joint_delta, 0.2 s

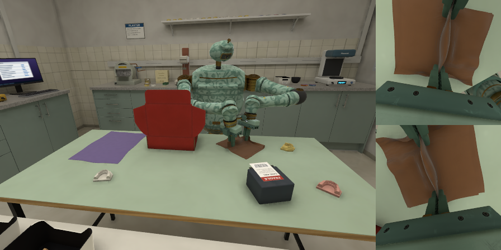R joints 84 -6 -73 59 112 -113 -34, 524 87 32, -13 14 -98, 72 69 0, 4. L joints 89 50 -89 124 103 -96 57, 438 171 31, 10 -11 -99, -73 -69 0, 3. Torso joints 247. Base. Camera 1446 -8 487, -92 -15 -35, -15 99 -2

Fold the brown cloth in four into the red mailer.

R546505508518564453547498 L565504511513587461522499 B500500500
